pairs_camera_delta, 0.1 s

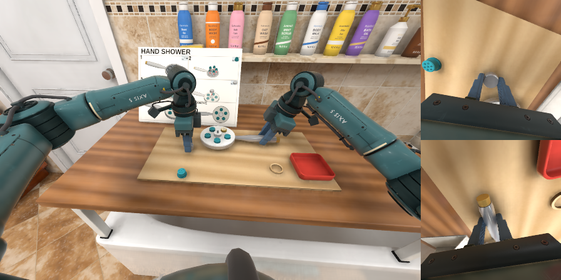R 183 -7 544, -31 65 69, -8 70 -70, 25. L -73 16 520, 0 79 62, -1 -62 79, 31. Base. Camera 354, 0 -79 -61

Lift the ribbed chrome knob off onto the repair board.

R: position x=+0 y=+0 z=+0 rotation rx=+0.0 ry=+0.2 rz=+0.2 grip=-25 | L: position x=+0 y=+0 z=+0 grip=+13 | base forward=+0 left=+0 turn_left=+0.0
